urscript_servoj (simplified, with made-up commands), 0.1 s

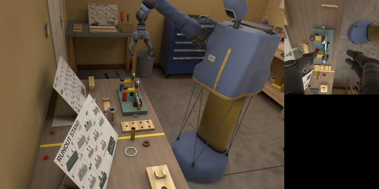R joints 142 57 -120 125 -75 31 -1, 602 -296 293, 7 18 -98, -93 36 0, 90, tips 0 -57 176, 15 55 178, -15 55 178. Torso joints 597. Base. Camera 1402 783 845, -52 -67 -53, -82 57 8
servoj([2.4768, 0.9911, -2.1024, 2.1851, -1.3067, 0.5355, -0.0128])
rq_move(105)
set_thumb([0.000, -0.057, 0.176])
set_index([0.015, 0.055, 0.178])
set_middle([-0.015, 0.055, 0.178])
set_torso([0.597])
set_base([0.000, 0.000, 0.0000])

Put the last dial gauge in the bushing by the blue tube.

halt
